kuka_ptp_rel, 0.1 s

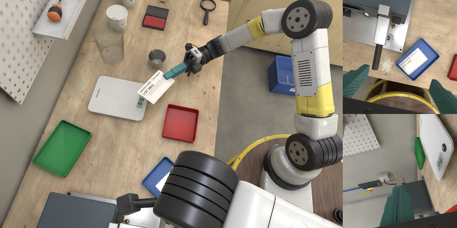R joints 65 43 19 104 72 78 -60, 585 -359 129, 68 74 0, 0 0 -100, 0. L joints -17 8 -2 86 -9 88 16, 509 101 342, 0 0 -100, 0 -100 0, 110. Camera 557 133 863, -2 -42 -91, -98 -17 10

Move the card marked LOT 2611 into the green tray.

R: PTP_REL {A1 -2.19, A2 1.02, A3 0.80, A4 -1.27, A5 0.82, A6 -1.49, A7 0.60}
